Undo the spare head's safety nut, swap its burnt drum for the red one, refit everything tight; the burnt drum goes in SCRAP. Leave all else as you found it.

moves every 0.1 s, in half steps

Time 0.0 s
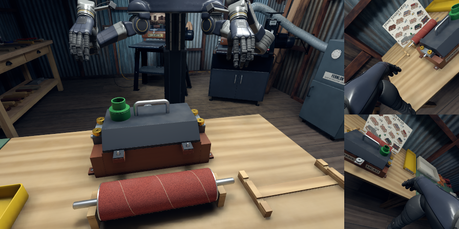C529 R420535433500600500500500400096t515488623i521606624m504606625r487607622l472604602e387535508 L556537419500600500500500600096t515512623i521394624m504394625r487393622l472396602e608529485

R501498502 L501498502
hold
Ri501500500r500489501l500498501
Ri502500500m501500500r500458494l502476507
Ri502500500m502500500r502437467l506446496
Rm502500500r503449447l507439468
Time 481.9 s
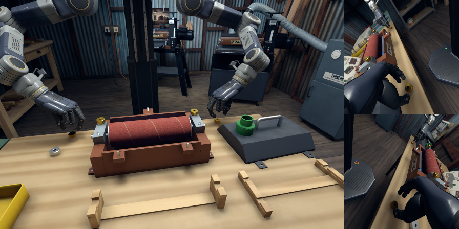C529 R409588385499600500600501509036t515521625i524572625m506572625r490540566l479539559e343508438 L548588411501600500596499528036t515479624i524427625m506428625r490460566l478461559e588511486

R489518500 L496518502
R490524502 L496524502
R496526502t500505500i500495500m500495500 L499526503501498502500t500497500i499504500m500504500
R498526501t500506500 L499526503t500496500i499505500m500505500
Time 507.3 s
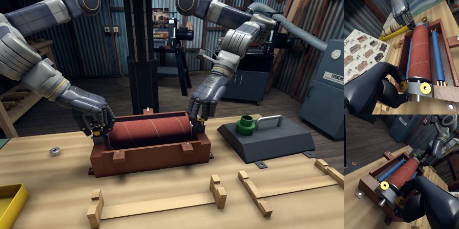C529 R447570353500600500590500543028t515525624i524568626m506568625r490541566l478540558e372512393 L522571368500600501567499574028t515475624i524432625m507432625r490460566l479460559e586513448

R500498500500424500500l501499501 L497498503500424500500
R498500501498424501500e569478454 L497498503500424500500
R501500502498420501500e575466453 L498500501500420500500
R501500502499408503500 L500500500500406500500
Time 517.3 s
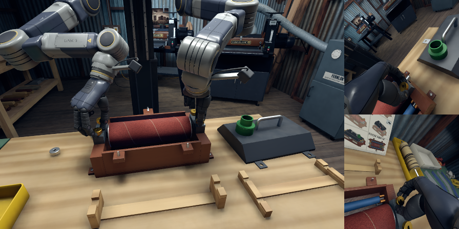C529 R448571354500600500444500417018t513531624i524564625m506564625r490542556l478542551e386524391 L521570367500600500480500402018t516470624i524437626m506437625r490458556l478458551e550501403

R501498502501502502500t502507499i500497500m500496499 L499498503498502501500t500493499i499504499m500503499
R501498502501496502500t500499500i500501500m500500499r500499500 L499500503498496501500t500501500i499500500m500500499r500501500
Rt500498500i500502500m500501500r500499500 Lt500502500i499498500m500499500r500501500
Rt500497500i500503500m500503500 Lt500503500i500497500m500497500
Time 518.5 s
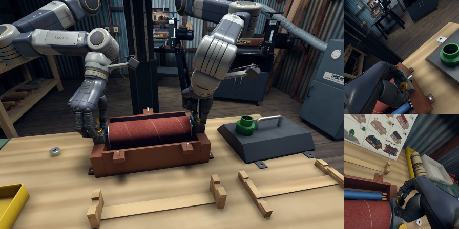C529 R448571353500600500481500402027t514526624i524568625m506568625r490541562l478539556e375519394 L521571367500600500519500402028t516475624i524432625m506432625r490460561l478461555e554504406

R500498504500394500500r500500502l500500502 L502498504500394500500r500500502l501500504
R500498504500392500500r500500502e428424535 L502498504498394501500r500500502
R499498503499406498500r500500502 L502498504498406501500r500500502
R498498501499428498500r500500502l500500502 L501498502501426502500m500499500r500500502l500500501e546518554
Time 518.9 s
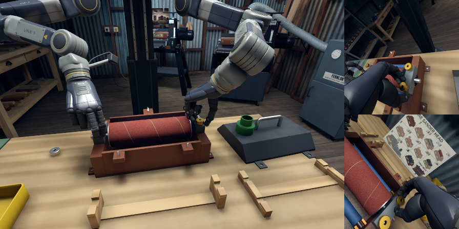C529 R448571354499600500555501416028t515526624i524568625m507569625r490541565l478539558e360504401 L522570367500600499582499443028t515475624i524432625m506432625r490460564l479461559e569510419

R497498499501440497500 L501500502501440502500r500500502
R497498499502442499500l501500501 L501500502500442500500
R497498499500444500500l501500501 L500498504500444500500e532510547
R499498498497446499500 L500498504500446500500
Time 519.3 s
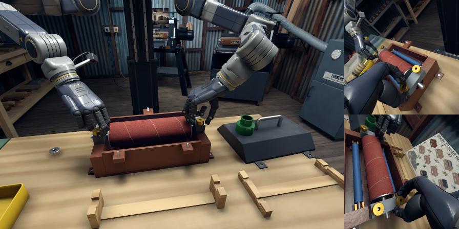C529 R447571353499600500585501448028t515526624i524568625m507569625r490541566l479539559e360491399 L522570367500600500599500485028t515475624i524432625m506432625r490460566l479461560e576513430

R501498502499446498500e502558505 L500498504500446500500
R502500504500442500500e508584507 L500498504500444500500
R499500503500430500500e524580496 L499500503500432500500
R499500503500416500500 L499500503500418500500
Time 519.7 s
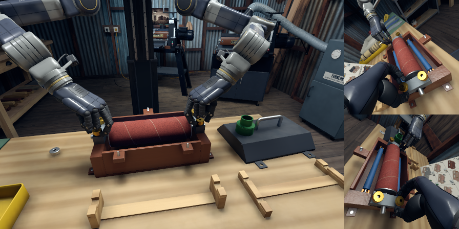C529 R447571353500600500600500491028t515526624i524568625m507569625r490541566l479539560e362506400 L522570367500600500595500530028t515475624i524432625m506432625r490460566l479461560e582514440

R501500502500412500500 L502500504500414500500
R503498501500414500500 L500500504500416500500e511510539
R501498502500416500500 L497498503500416500500e488558536
R501500502498414501500 L496498502500414500500e464594532
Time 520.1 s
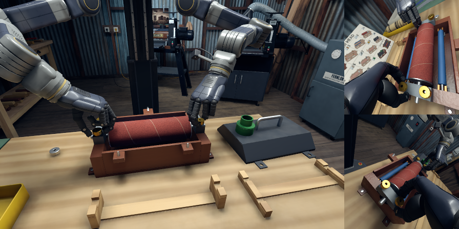C529 R448571353501600500584500554028t515526624i524568625m507569625r490541566l479539560e374509390 L521571368500600501558499581028t515475624i524432625m506432625r490460566l479461560e584519450

R500500500498414501500 L500498500500412500500
R498498501498410501500e587470450 L501498502500408500500
R499500503501400502500m500500501 L500500500500398500500
R501500502501394502500t500505500i500496500m500497501e600472464 L500500500499392498500t500495500i500504500m500505500
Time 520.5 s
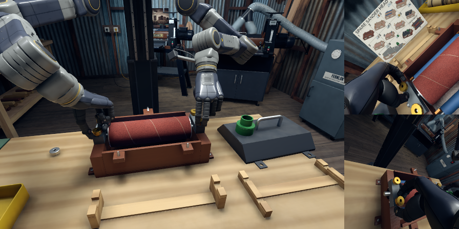C529 R448571353501600500529500596027t515526624i524568625m506568625r490541566l479539560e393504380 L521570368499600500492500600028t515475624i524432625m506432625r490460566l479461560e573535450

R501500502498392501500 L501500502501390497500
R499498503498398501500i500496500m500495500 L499500503502396499500t500495500i500504500m500505500
R499498503500408500500t500499500i500501500m500495500e553480491 L497502503502408499500t501500500i500504500e429512429
R499498503500452500500t500505499i499497499m500498499l500500499 Li500504500m500500499
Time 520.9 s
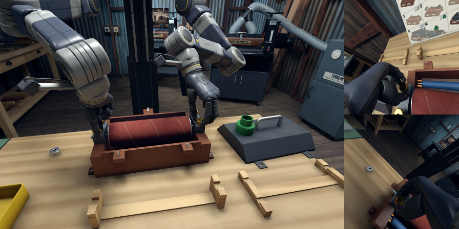C529 R448571353501600500455500589021t515529624i524566626m506564626r490541566l479539560e407499376 L521570367498600499425500566021t514471625i524436625m506435626r490460566l479461560e558542436

R498500501500522500500t501512496i499494498m500496497r500500497l500500497 L500502504503520497500t501496499i500501500m500503499
R496500502500576500500t501517495i499491498m500493496 L500502504504574498500t501489497i499503499m500506498r500500498l500500498
R497500503500600500500i499491498r500500497l501500497e446520511 L500500504502598499500t501484496i499506498m500508498r500500497l501500497e570478567
R497500503500608500500t503514496m499492497r500500497l501501498 L500498504500606500500t501482495i499508497m500508497
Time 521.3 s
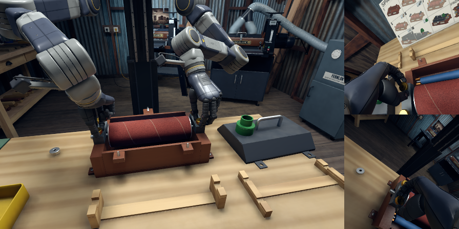C529 R448571353500600500494500600018t513531624i524564625m507564625r490540563l479539557e401501377 L521570367500600501457499590019t516470624i524437625m506436625r490460564l479461558e566540443

R497500503500612500500t504515496l501501498e412522529 L500500504500610500500t500483495r500500497l501499497e573450559
R497500503499608498500r500500497l500500498 L500500504498606501500m499509497r500500497
R497498503499598498500r500500497l500500498e411518542 L500500504498596501500l500500498
R497498503501592497500 L499500503500590500500r500500497l500500498
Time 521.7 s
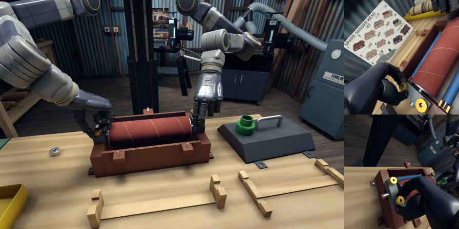C529 R447571353499600499566501575018t514531624i524564625m506563625r490540560l479540554e382505385 L521571368500600500534500594018t515469624i524436625m506436626r490460561l479460555e579528453

R497500503501590497500t504515495r500501497l500501498e424512550 L501500502503588501500
R500500504499590498500 L501500502501586502500m500509496r500499497l500499498
R500498504499590498500e435498551 L501498502501586502500
R500498504499590498500m500493498r500501499l500501499e444482545 L500498500500588500500
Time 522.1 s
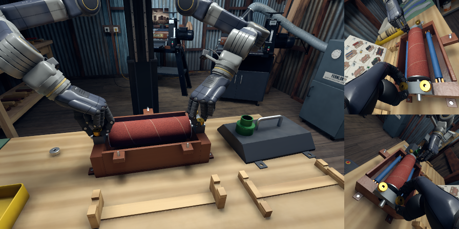C529 R447571353499600499598501518018t514531624i524564625m506563625r490541557l478541552e366506396 L522571368501600501584499554018t515469624i524437625m505436625r490459558l479459553e582520447

R500500504499588498500e457456530 L500498500498586501500r500499499l500499498
R500498504501572497500 L498498501498572501500
R500498504501556497500r499501499e486450504 L498498501500556500500t500487496i498507498m501507497r500499499
R502500504499552498500 L498498501500548500500t499488497i498506499m501507498r499499499
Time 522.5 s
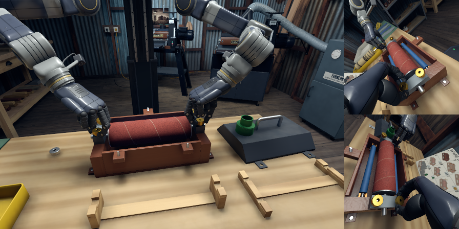C529 R447571353499600500594501465018t514531624i524564625m506563625r490542556l478542551e360496400 L522571367500600500600500503018t516469624i524437625m506437625r490459557l478458551e578517435

R502500504499550498500e510438482 L498498501500548500500t500486496i499507498
R501498506499548498500 L501498502500548500500t499487497i499506499m500506498r500499499
R502500505502548499500 L501498502500550500500t500485495i499506498m499507497
R502500505502552499500 L498498501499550498500t499488496i499505498m499506497
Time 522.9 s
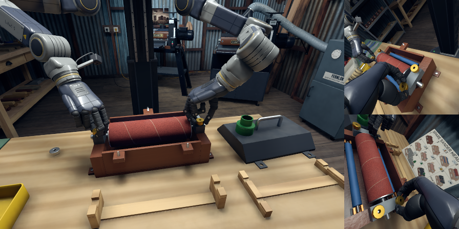C529 R447571353499600500575501434018t514531624i524564625m506563625r490543556l478542551e361489398 L522570367500600500594500466018t515470625i524437625m506436625r490458556l478458551e572515425

R502498505500554500500 L498498501499550498500
R502500505500560500500e512566497 L499498503500558500500t499486496i499507498m500507497e460478450
R503500503500582500500 L498500501500582500500t500484495
R503500503500602500500e560582467 L498500501500600500500t500483495i499508498m500508497e430466433
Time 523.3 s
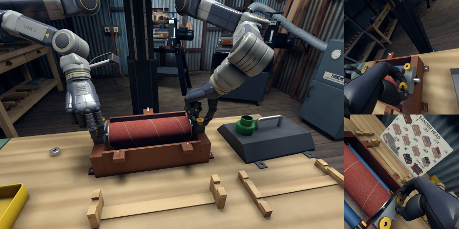C529 R447571353499600500535501406018t514531624i524564625m506563625r490543556l478542551e363503398 L522571367500600500567500426018t515470624i524437625m506437625r490457556l478458551e563511414

R503498503499610498500 L498498501499608498500
R503498503500608500500e595560453 L498498501499606498500
R503500503500598500500 L498498501500596500500e452472467
R503500503501568502500t503510497i499495498m500496498 L499498503500566500500t499489497i499505498m500505498e473464479
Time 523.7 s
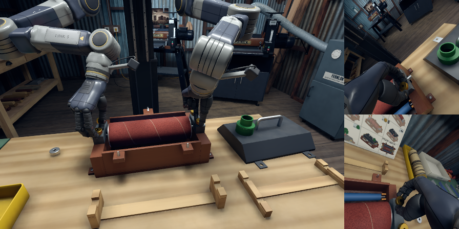C529 R448571353501600500458500409018t514531624i524564625m506563625r490543556l478542551e381517389 L521570367500600500496500400018t516469624i524437625m506437625r490457556l478458551e551504405

R502498504501500502500t501502500i500499500m500499500 L499498503499500498500t500498500i500501500m500502500
R501498502501440502500t500499500i500501500m500501500e446472518 L499498503499440498500t500501500i500499500m500499500e518508511
R499500503502408499500t500498500i500502500m500502500 L500500504498408501500t500503500i500498500m500498500
R498500505502396499500t500497500i500504500m500503500e410444543 L502500504498396501500t500503500i500497500m500497500e556524541
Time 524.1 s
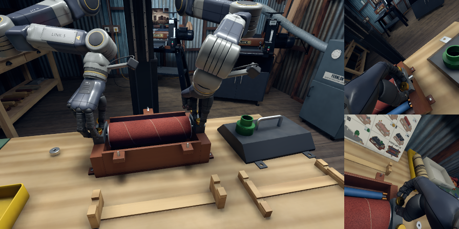C529 R448571353500600500487500401022t514528624i524565625m506565625r490543556l478542551e374513392 L521570367500600499526499403022t515472625i525435625m506435625r490457556l478458551e555504407

R498500505500390500500i500503500 L503500503500392500500m500497500
R497500503500396500500t500499500m500502500r500500501l500500501e441420531 L503498503501398502500t501501500e567524560
R496500502500418500500 L502498504501418502500t500501500i499499500r500502503l500501501
R498500501501438497500 L502498504500436500500t500501500r500503503l501502505
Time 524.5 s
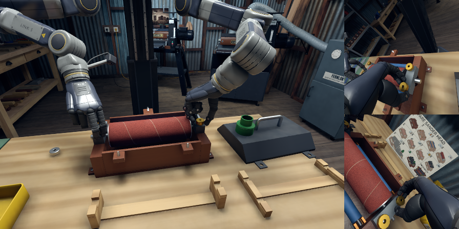C529 R448571354499600500558501418025t514527624i524568625m506568625r490542557l478542552e361497399 L522570367500600500584500446026t516474625i524432626m506432625r490458556l478459551e569509419

R498500501501446497500 L501500502500444500500r500501506l500501504e535510543
R497500499500448500500 L501500502500448500500r500500504l501502504
R497498497500452500500t499499500 L500500504500452500500r500500503l500501504
R498498496499456498500t499498500e493524503 L500498504498454501500r500500502l501501504
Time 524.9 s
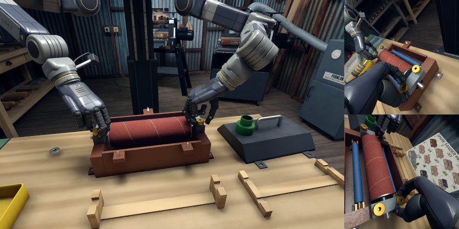C529 R447571354499600500585501447026t514527624i524568625m506568625r490542557l478542552e363483396 L522570367500600501599500484027t516474625i524432625m506432625r490460562l479461556e576512429

R500498500499454498500t500499500r500500502l500500501 L499498503498456501500r500500502
R500500504500454500500l501497503 L499498503500456500500r500500502
R499500503500446500500t501499500m501500500r501497504l501498503 L499500503500446500500r500500502e523504540
R501500502500426500500r500497504e524558485 L502500504500428500500r500500502
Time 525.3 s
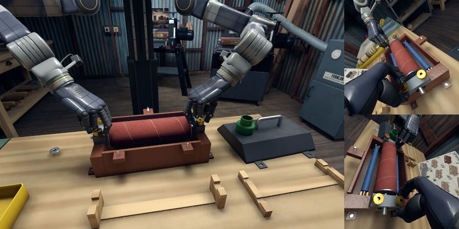C529 R447571353499600500598500481027t514526624i524568625m506568625r490541560l478540555e361496398 L522570367500600500598500521027t516474625i524432625m506432625r490460565l479461559e581513438

R501498502500414500500r500498504l501498503 L502500504500416500500
R502498505500416500500l501499503e552524459 L500498504500418500500
R502500510500422500500m501501500r500500502 L498498505500424500500e511498528
R501498513501424502500i499499500 L498496505500426500500
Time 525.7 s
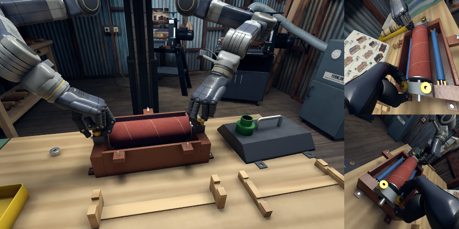C529 R448571353500600500591500541027t515525624i524567625m506567625r490539564l479539558e371503391 L522571367501600501569499573027t516474625i524432625m506432625r490460566l479461559e586511448

R500498504498424501500r500501501l500500501 L496498506500426500500
R498500501500424500500r500501501l500500501e574494456 L498500501500426500500
R500502500501422502500r500501501 L499500498500422500500
R500500500499410503500 L499500498498408501500
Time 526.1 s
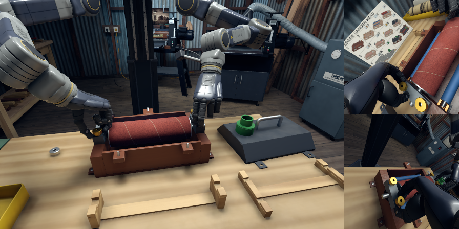C529 R448571353501600500554500584027t515525624i523568625m506567625r490540565l479539559e386502382 L521571368500600501519499598028t516474625i524432625m506432626r490460566l479461559e583519448

R499500503499396503500e600482464 L500498500498396501500
R500500504498392501500i501500500m500503501 L501498502500390500500
R499500503498394501500e581482481 L501498502501392497500e420544420
R499500503500404500500 L498500501501402497500
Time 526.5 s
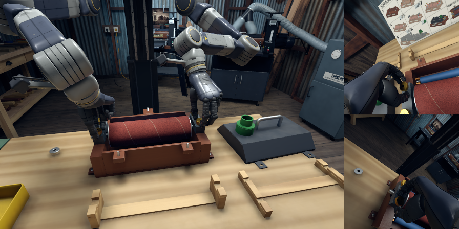C529 R448571353501600500478500597028t515525624i524568625m506569625r490540565l479539559e404498376 L521570368499600500443499582027t516474625i524432625m506432625r490460566l479461559e569532436

R500500500501420502500t500503501i500495500m500495500r500500501l500500501 L496500502501420497500t499494500i500505500m500505500e433520440
R498500501498456501500 L497500503502456499500
R499500503498490501500t500504500i500495500m500495500 Li500506500m500505500
Rt500506500i499500500m500499500 L499500503t500498499i500502499m500502499
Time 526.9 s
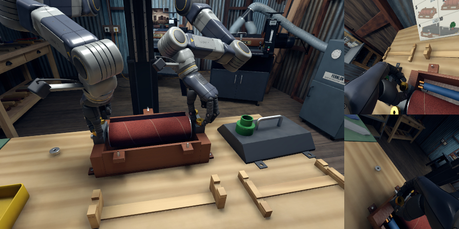C529 R448571353500600500444500583022t515528625i524565626m506565626r490540566l478539560e409496376 L521570367499600500417500556021t515471625i524435626m506435626r490460566l479461559e560535429

Ri500501500 Lt501492498i499505499m500504498r500500499
Rt501504499i499496499m500497499r500500499 Lt501486496i499507498m500507497r500500497l500500498
Rt501510497i499492498m500493498r500500497l501501498 Lt502482494i498509497m500509496l501500497
Rt502515495i498489497m499490496 Lm500508497r500500497
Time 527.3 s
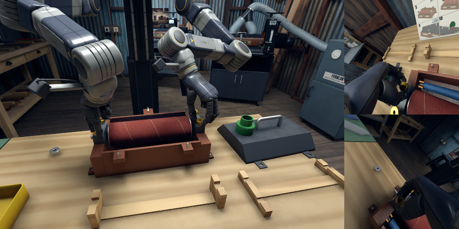C529 R448571353500600500445500583019t515530625i524564626m506564626r490540565l479539559e409496376 L521570367499600500417499556018t515469624i524436626m506436625r491460563l479461557e560535429

Rt502516495r500500497l501500497 Li499510497m500509497r500500497l501499497
Rt502517494i499490497m500490496r500500497l501500497 Li499510497
Rm500491497r500500497 L498498501r499500497l500500498
Rt501516495r500500497l500500498 Lr499500497l500500498
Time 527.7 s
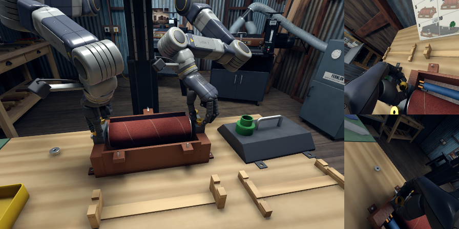C529 R448571353500600500445500583018t515530624i524563625m506563625r490540561l479540556e409497376 L521570367499600500417499556018t516469624i524436625m506436625r490460560l480461554e560535429

Ri498490497r500500497l500500498
hold
Rr500501497l500501498 Lr500499498l500499499
hold
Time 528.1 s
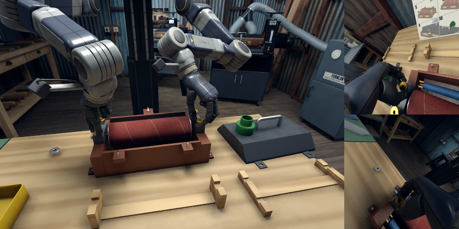C529 R448571353500600500445500583018t515530624i524563625m506563625r490541558l479540553e409497376 L521570367499600500417500556018t515469624i524436625m506436625r490459558l479460552e560535429

R501500502499514498500 L496498502500516500500
R501500502499538498500r499501499l500501498e488506503 L499498503500538500500r500499499l500499499
R499500503499566498500 L499498503500566500500
R499500503499590498500e453518508 L498498501500592500500e573470559
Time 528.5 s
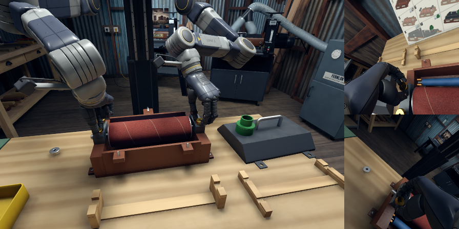C529 R448571353500600500479501598018t515530624i524563625m506563625r490542557l478541551e406498376 L521570367500600501443499582018t515469624i524436625m506436625r490459557l478459551e566533434

R499500503500604500500r500502499 L499498503498604501500r500498499
R498500501500608500500e418518524 L499498503498606501500e572446566
R498500501499602498500 L497498503500602500500
R498500501499594498500e413512537 L497498503501596502500
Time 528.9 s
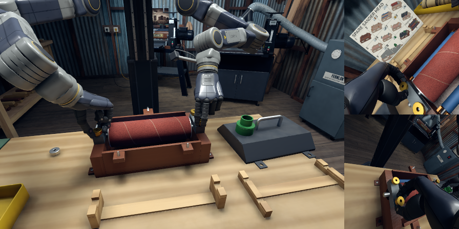C529 R448571353500600500554500584018t515530624i524563625m506563625r490543556l478541551e388502381 L521571368501600501518499598018t515469624i524436625m506436626r490457556l478459551e582522447

R496500502499586498500 L497498503501588502500
R497500503499578498500e429504541 L499498503499578503500
R499500503499572498500 L498498501499570503500
R499500503500568500500 L498498501500566500500
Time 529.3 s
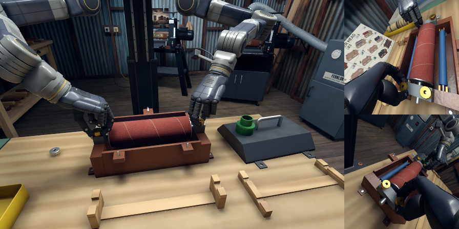C529 R447571353500600500591500541018t514530624i524562625m506563625r490543556l478541551e372503390 L522570367500600500568500573018t515469624i524436625m506436626r490457556l478459551e587509448

R499500503498564501500e456494533 L498498501500566500500
R499500503498560501500 L496498502500562500500
R498500501500558500500 L497498503498560501500
R498500501500558500500e475472518 L497498503500558500500
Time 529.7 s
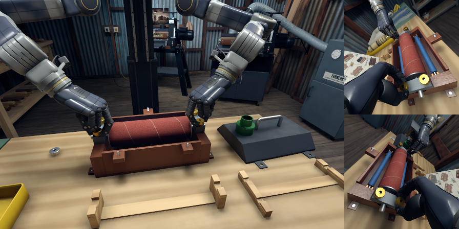C529 R448571353500600500600500496018t513530624i524562625m506563625r490543556l478541551e363501397 L522570367500600500594500535018t517469624i524436625m506437625r490457556l478459551e584512442

R499500503500558500500t504518495 L497498503500558500500
R498500501500558500500e490444502 L497498503500558500500
R496500502500556500500 L497498503500558500500t498483495
R496500502500550500500 L499498503500552500500
